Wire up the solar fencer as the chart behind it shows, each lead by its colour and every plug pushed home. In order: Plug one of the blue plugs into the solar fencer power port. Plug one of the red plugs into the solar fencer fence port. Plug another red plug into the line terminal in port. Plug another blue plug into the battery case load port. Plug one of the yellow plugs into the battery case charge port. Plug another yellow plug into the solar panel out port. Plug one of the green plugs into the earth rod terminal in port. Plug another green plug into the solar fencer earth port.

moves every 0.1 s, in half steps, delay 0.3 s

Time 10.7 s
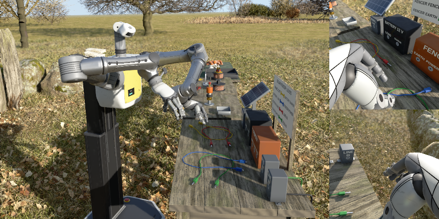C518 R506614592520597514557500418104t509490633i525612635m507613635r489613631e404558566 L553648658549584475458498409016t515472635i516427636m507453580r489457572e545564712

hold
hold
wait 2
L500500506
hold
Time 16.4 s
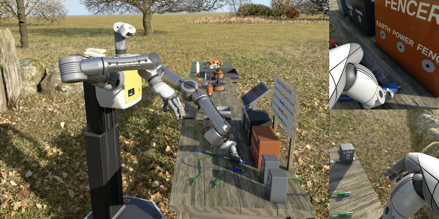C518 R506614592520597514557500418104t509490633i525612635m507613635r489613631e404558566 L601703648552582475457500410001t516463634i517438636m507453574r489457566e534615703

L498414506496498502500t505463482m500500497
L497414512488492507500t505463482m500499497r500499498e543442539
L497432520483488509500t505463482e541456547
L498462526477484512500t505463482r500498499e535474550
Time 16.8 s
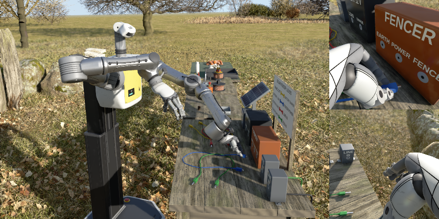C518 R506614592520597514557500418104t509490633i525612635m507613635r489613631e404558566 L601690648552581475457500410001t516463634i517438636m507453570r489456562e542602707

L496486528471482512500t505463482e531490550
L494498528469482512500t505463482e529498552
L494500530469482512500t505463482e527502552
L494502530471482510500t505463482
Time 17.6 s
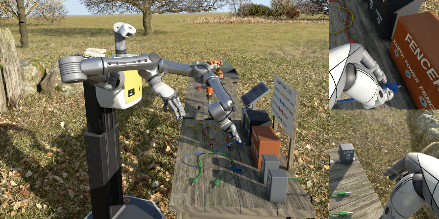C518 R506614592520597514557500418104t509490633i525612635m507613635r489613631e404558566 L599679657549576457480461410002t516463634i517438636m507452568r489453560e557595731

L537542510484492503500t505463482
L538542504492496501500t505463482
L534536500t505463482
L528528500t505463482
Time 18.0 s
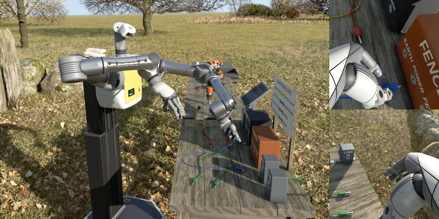C518 R506614592520597514557500418104t509490633i525612635m507613635r489613631e404558566 L603684661551569448492444417002t516463634i517438636m507452568r489453560e558600739

L518518501t505463482
L508506501t505463482
Lt505463482
Lt505463482
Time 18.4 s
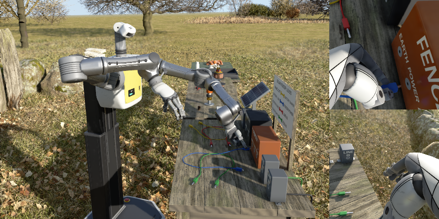C518 R506614592520597514557500418104t509490633i525612635m507613635r489613631e404558566 L610691661551568448493443418002t516463634i517438636m507452568r489453560e556606736

Lt505463482
L500498502500500498500t505463482
L504498502500500496500t505463482i507537480
L508498501t505463482
L510498501t505463482
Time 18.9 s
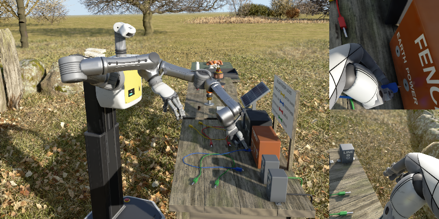C518 R506614592520597514557500418104t509490633i525612635m507613635r489613631e404558566 L611692661551568448493443418002t516463634i517438636m507452568r489453560e556606736

L512498501t505463482
L514498501t505463482
L512498499t505463482
L516500499t505464482
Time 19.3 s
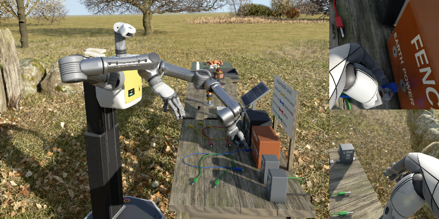C518 R506614592520597514557500418104t509490633i525612635m507613635r489613631e404558566 L613692660552567448492443418002t516462634i518437636m507452568r489453560e556606735

L518500499t505464482
L522500501t505464482
L522500501t505464483
Lt505464483
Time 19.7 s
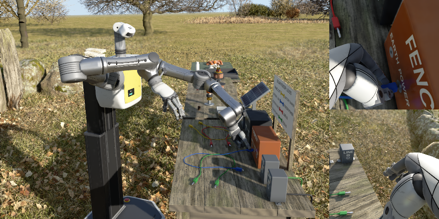C518 R506614592521597514557500418104t509490633i525612635m507613635r489613631e404558566 L615692660552568448492443418001t516462634i517437636m507452568r489453560e555607734

Lt505464482
Lt505464482
Lt505464482
L510500501t505464482
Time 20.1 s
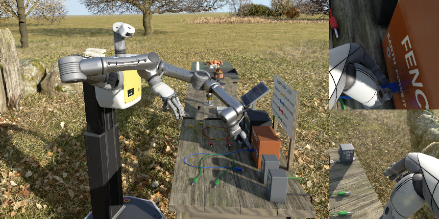C518 R506614592521597514557500418104t509490633i525612635m507613635r489613631e404558566 L616692660552568448492443418001t517462634i517437636m507452568r489453560e555608733

L498500504t505464482
L494498504t505464482
Lt504464482
Lt504464482
Lt504464482
Lt504464482
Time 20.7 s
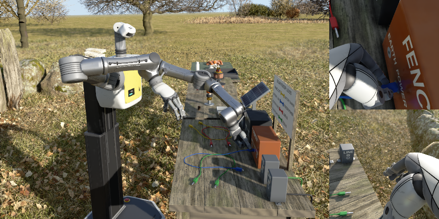C518 R507614592520597514557500418104t509490633i525612635m507613635r489613631e404558566 L616692660552567448492443418002t516462634i517437636m507452568r489453560e555607734

Lt502481493i503520492
Lt500501500i500501500
Li500499500
L498498502
Lt500499500i500499500
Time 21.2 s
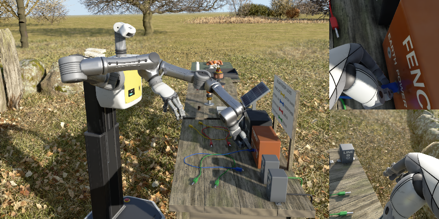C518 R506614592520597514557500418104t509490633i525612635m507613635r489613631e404558566 L616692660552567448492443418003t516464634i517437636m507452568r489453560e555607734

Lt500500499
Lt499504499i499495499m500500501
Lt499508500i499492499m500499504r500502505
Lt499508500i499491499m500500505r500503507
Lt499504501i499495500m500503506r500503507
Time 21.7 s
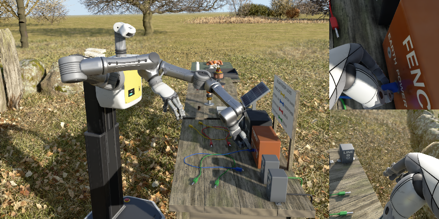C518 R506614592520597514557500418104t509490633i525612635m507613635r489613631e404558566 L616692660552567448492443418006t516465634i517434636m507452568r489453560e555607734

Lt500501500i500499500m500502507r500501506
hold
Lm500499504
hold
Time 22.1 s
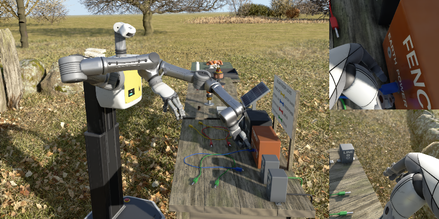C518 R506614592520597514557500418104t509490633i525612635m507613635r489613631e404558566 L615692660552567448492443418017t515473634i516425635m507453575r489457568e555607734

hold
L487482515
L474466528
L465454542502504500500
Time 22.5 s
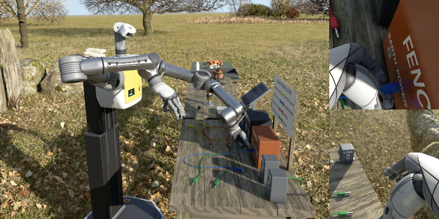C518 R506614592520597514557500418104t509490633i525612635m507613635r489613631e404558566 L616692660552567448492443418017t515472634i516426635m507453579r489457571e555607734

L461452551504508500500r500500501
L468466556508518499500
L480480557512530497500
L488490557514536497500
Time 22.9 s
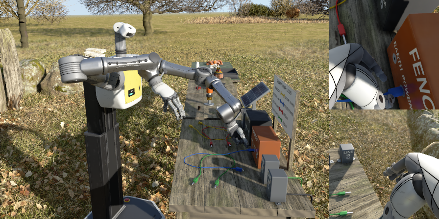C518 R506614592520597514557500418104t509490633i525612635m507613635r489613631e404558566 L610685666552567447490443418017t515472634i516426635m507453580r489457571e560599745

L491496553516536497500
L491498551516536495500
L491498551514536493500
L491496553514536493500
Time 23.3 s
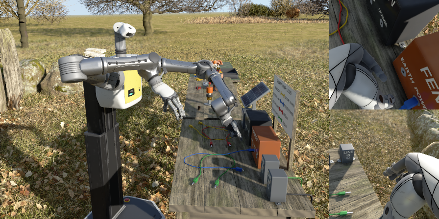C518 R506614592520597514557500418104t509490633i525612635m507613635r489613631e404558566 L606681677541571443471451418017t515472634i516426635m507453580r489457572e563592758

L493496553512534493500
L493498551511534491500
L491498551511536489500
L491498551511536489500
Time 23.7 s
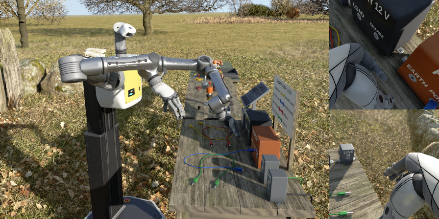C518 R506614592520597514557500418104t509490633i525612635m507613635r489613631e403558566 L604681688529575441447462424017t515472634i516426635m507453580r489457572e563587769

L491498551509536489500
L491498551509536489500e493478543
L491498551509534487500
L491496551507534486500
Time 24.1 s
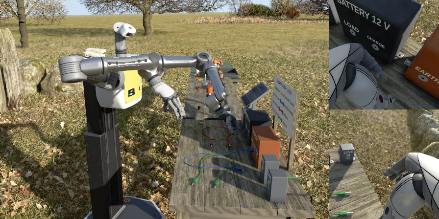C518 R506614592520597514557500418104t509490633i525612635m507613635r489613631e403558566 L602681698520578441426472438017t515472634i516426635m507453580r489457572e562583781

L491498551505536486500
L491498551505536486500
L491498551505536486500
L491500551503536486500
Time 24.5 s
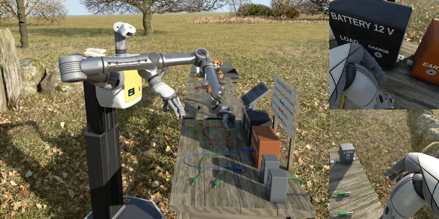C518 R506614592520597514557500418104t509490633i525612635m507613635r489613631e404557566 L600681709512580442410484459017t515472634i516426635m507453580r489457572e559579792

L489506549503534488500e474516564
L492530539501528490500e472554566
L494554528499520492500e468592562
L497558518498510494500e473592544
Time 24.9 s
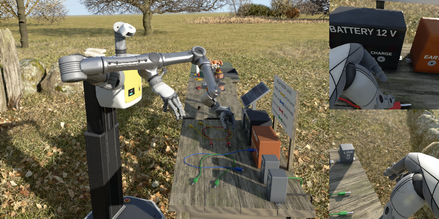C518 R506614592520597514557500418104t509490633i525612635m507613635r489613631e404557566 L598682719505582442401494484017t515472634i516426635m507453580r489457572e554579805

L501544510e481574521
L498522502e491540509
Le498516500
L498498500
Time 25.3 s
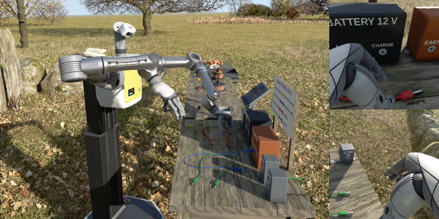C518 R506614592520597514557500418104t509490633i525612635m507613635r489613631e404557566 L597692725501582443400500497017t515472634i516426635m507453580r489457572e548595815

hold
hold
hold
L498498498
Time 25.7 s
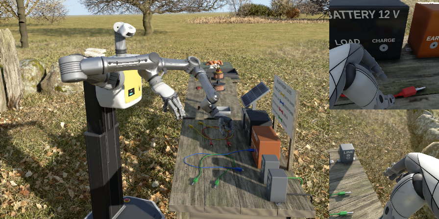C518 R506614592520597514557500418104t509490633i525612635m507613635r489613631e404558566 L597694725502582442400500497017t515472634i516426635m507453580r489457572e548597815

L498498496
hold
hold
hold
L499508490e502516494
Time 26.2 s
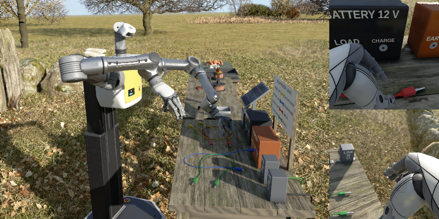C518 R506614592520597514557500418104t509490633i525612635m507613635r489613631e404558566 L597694724502582442400500497017t515472634i516426635m507453580r489457572e548597815

L501516478e501536488
L500522470e501546484
L500524468502500500500e501548482
L498524466e501546480
L498522468500500498500e499546480
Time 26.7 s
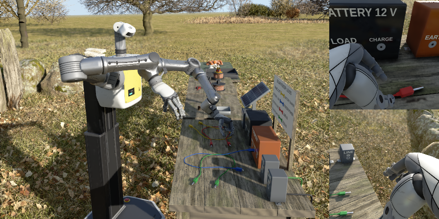C518 R506614592520597514557500418104t509490633i525612635m507613635r489613631e404557566 L597696721502582442400500497017t515472634i516426635m507453580r489457572e548603813

L498518474e497540484
L499516480e497532486
L499508490e499518490
Le502506494
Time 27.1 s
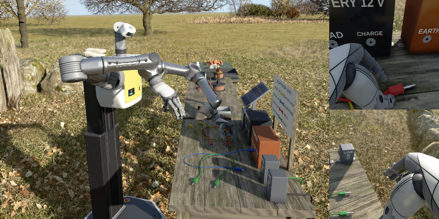C518 R506614592520597514557500418104t509490633i525612635m507613635r489613631e404558566 L597702714502582443400500497017t515472634i516426635m507453580r489457572e548612810

hold
hold
hold
L498498500
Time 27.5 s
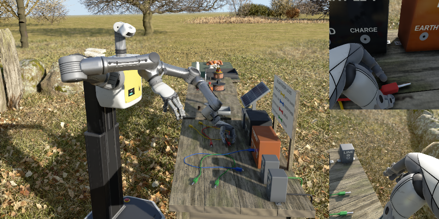C518 R506614592520597514557500418104t509490633i525612635m507613635r489613631e404558566 L598703712502582443400500497017t515472634i516426635m507453580r489457572e548614809

Lt501498500i500503500
Lt501496500i500505500
hold
Lt500497500i500505500
Lt500497500i500505500
Li500505500
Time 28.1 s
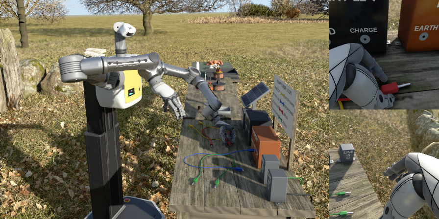C518 R506614592520597514557500418104t509490633i525612635m507613635r489613631e404558566 L598703712502582443400500497012t515470634i517429635m507453580r489457572e548614809

Lt500497500i500505500
Lt501497500i501505500
Lt500499500
Lt501488496i502513495m500500499r500500498
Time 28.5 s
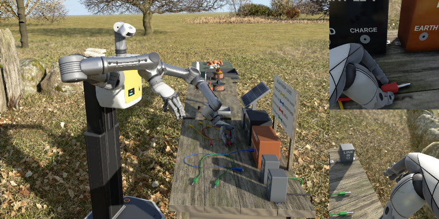C518 R506614592520597514557500418104t509490633i525612635m507613635r489613631e404558566 L598703712502582443400500497006t516467634i517435636m507453580r489457572e548614809

Lt503474490i505526488m500500496r500500497
Lt504464484i507534481r500500497
L490490503t504465484m500500497r500500497
L476478504t504464484i507534482m500500497r500500497
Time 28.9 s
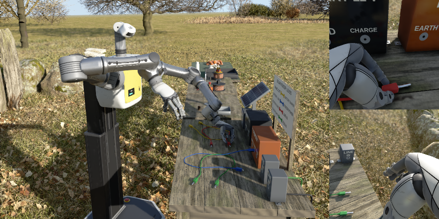C518 R506614592520597514557500418104t509490633i525612635m507613635r489613631e404558566 L598703712502582443400500497003t516465634i517438635m507453579r489457571e548614809

L460462507t504465484m500500497r500500497
L444450508t504465484i507534481m500500497r500499497
L438442508t504465484m500500497r500499497
L436442508t504465484m500500497r500499497
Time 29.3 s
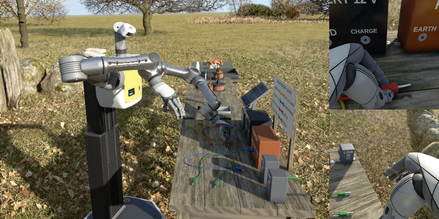C518 R506614592520597514557500418104t509490633i525612635m507613635r489613631e404558566 L595700712502582443400500497002t516464634i517439635m507453574r489457567e546612812

L436442508t504465484m500500497r500499497
L436442508t504465484m500500497
L446450507t504465484m500499498r500499498
L460462505t504465484m500499498r500498499
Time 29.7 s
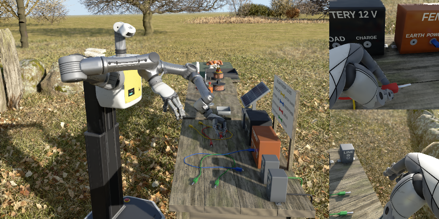C518 R506614592520597514557500418104t509490633i525612635m507613635r489613631e404558566 L582688714503582443400501496002t516464634i517439635m507452571r489455563e543607819

L474478502t504465484r500499499
L488490501t504465484
Lt504465484
Lt504465484
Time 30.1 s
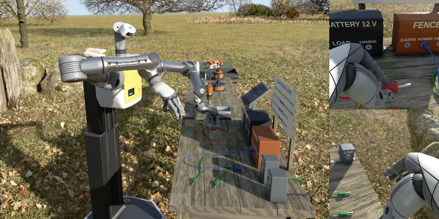C518 R506614592520597514557500418104t509490633i525612635m507613635r489613631e404558566 L572679715502582443400501497003t516464634i517439635m507451568r489453560e542603823

Lt504465484
Lt504465484 B501498500
Lt504465484 B505492500
Lt504465484 B511483500
